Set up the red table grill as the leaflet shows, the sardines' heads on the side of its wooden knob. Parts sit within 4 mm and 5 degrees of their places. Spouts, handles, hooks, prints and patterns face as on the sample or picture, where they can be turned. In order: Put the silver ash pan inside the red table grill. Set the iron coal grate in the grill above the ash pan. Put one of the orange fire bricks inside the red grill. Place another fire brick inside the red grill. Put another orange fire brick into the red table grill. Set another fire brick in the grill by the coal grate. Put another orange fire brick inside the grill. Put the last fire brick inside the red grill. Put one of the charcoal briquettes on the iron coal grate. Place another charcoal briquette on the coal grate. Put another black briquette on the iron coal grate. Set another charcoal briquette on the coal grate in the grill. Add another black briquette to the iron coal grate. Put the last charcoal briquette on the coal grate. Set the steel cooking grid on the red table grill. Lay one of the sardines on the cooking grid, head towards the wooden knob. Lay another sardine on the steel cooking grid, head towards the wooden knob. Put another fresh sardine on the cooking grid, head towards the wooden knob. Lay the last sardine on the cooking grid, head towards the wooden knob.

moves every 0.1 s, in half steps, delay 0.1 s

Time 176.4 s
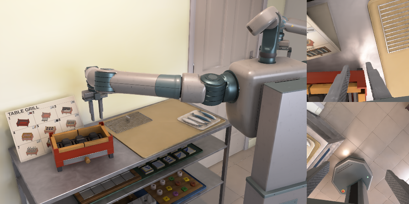C524 R665626649501600500593499464128e746579636 L423684625500600500585500553037e451599546

L597518623500490500500
L599520622503490500495
L597522620503490500500e541510620
L596524619503490500500e548512619
L594528618500492500500e559516625
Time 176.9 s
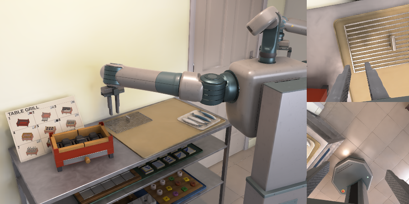C524 R665626649501600500593500464128e746579636 L443689651500600500581500559032e458601570

L586534606500494500497
L571540588
L547540558
L524536530
L508526509
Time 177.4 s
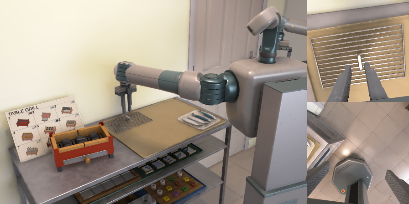C524 R665626649500600500593500464128e746579636 L457697669500600499579500561029e468606587

hold
hold
hold
hold
L501514499500498500500
L500528497
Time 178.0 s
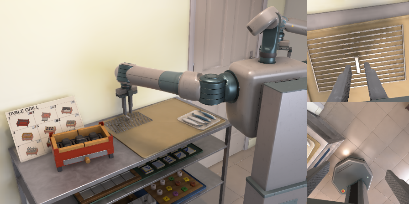C524 R665626649500600500593500464128e746579635 L457699669500600500579500561029e468607588

L500544497
L500546497
L501542499
L501530499
L501516499
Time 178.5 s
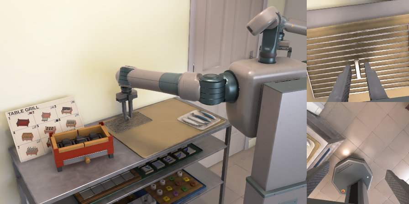C524 R665626649500600500593500464128e746579635 L457708669500600500578500562029e470613590

L501506496501500501471
L500500497
hold
hold
hold
